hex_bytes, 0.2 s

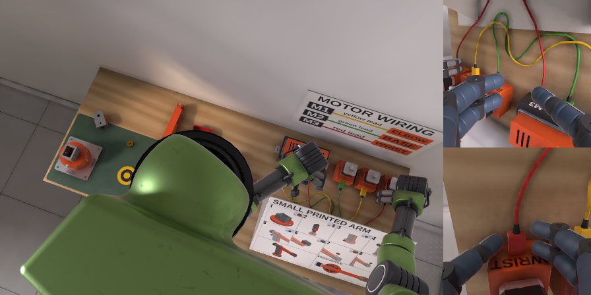R 571 1250 170, -16 98 5, -95 -17 24, 28, tips 0 -23 145, 12 22 147, -12 22 146. L 287 1149 216, 51 84 -19, -79 54 28, 29, tips 0 24 146, 12 -22 147, -12 -22 146. Base. Camera 1285, -1 96 28, 100 1 0

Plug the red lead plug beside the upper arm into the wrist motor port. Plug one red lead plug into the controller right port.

8148177CB800800800C6D8008008008008008008008008007FA7F67E2800800800B0880086480180079180080079E7FF800800800
